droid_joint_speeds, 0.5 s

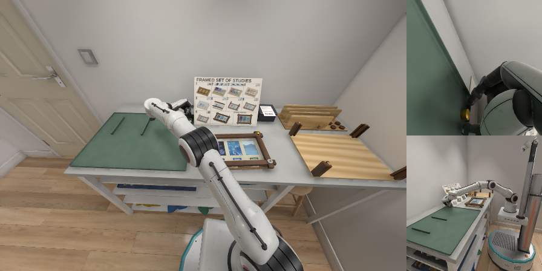R joints -45 56 51 -89 86 31, 748 367 29, 17 -62 -77, 98 1 20, 17, tips 20 42 177, 31 99 179, 1 61 104, -15 57 94, -31 56 84. Torso joints 339. Base. Camera 22 170 608, 70 10 -71, 15 -99 0

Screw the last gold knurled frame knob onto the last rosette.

[0.00, 0.00, 0.00, 0.00, 0.00, 0.00, 0.92, -0.002, 0.009, 0.000, 0.000, 0.003, 0.000, 0.000, 0.000, 0.000, 0.000, 0.000, 0.000, 0.000, 0.000, 0.000, 0.000, 0.000, 0.000, 0.000]
